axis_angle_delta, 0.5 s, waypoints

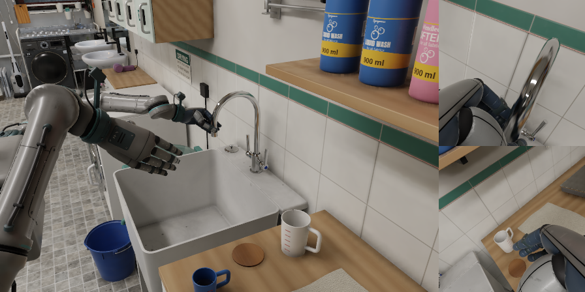R 423 -223 1276, 46 69 -56, 67 -68 -30, 93, tips 15 -10 122, 21 103 119, 4 105 123, -13 105 119, -28 101 98. L 723 201 1099, 61 -56 -56, -68 -73 1, 16, tips 15 -31 122, 21 -63 123, 4 -63 123, -12 -63 119, -28 -65 108. Camera 310 -896 1593, 32 84 -44, 93 -37 -3

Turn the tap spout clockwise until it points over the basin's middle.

right position: 1.0 -0.2 -1.4; rotation: -0.34 -0.29 -0.89 2.8
left position: 0.0 0.1 0.0; rotation: -0.02 0.38 0.92 0.1; gripper: 4.9; thumb: -0.1 2.4 -0.2; index: 0.0 -1.9 0.0; middle: 0.0 -2.4 -0.1; ring: 0.0 -2.2 0.0; little: 0.0 -1.6 -0.2
